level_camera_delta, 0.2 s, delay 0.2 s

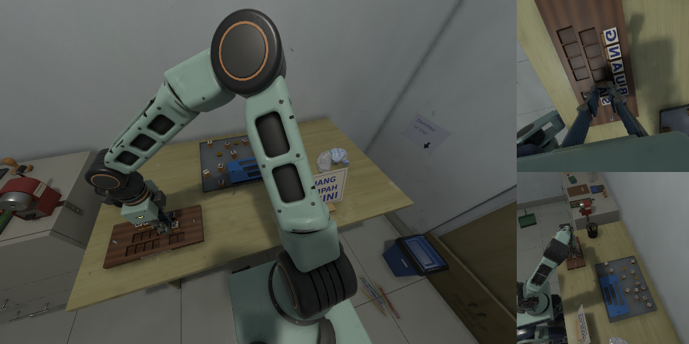R -307 549 239, 0 100 0, -28 0 96, 21. Base. Camera 603, 0 76 65, 100 0 0

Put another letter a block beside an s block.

R500501500500500500515 B500500500
